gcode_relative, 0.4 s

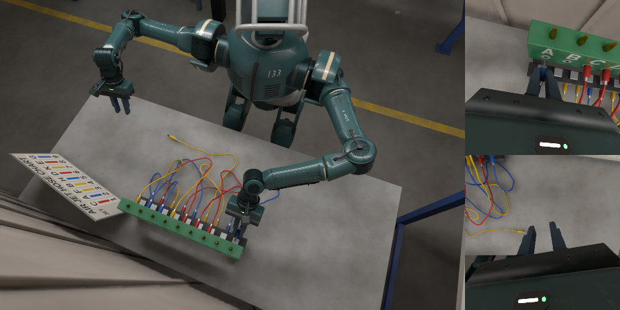R 361 -432 1033, 32 6 -95, 17 -99 0, 28. L 604 122 961, 61 0 -80, -2 -100 -1, 13. Base. Camera 742 191 1935, -36 -18 -91, -37 93 -3

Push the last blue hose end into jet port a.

T2 G91 G1 X9.6 Y-0.2 Z-0.5 A0.0 B0.0 C0.0 S0.0
